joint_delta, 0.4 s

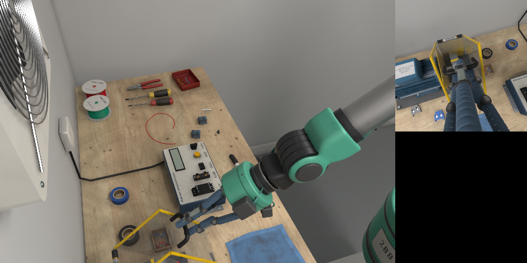R joints 9 -15 46 103 1 -3 -37, 752 -111 286, 75 -12 -65, 25 -86 44, 17. Torso joints 170. Camera 849 284 951, -22 -70 -68, -96 29 0

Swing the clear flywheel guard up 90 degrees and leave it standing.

R492584436354488729503483 T501
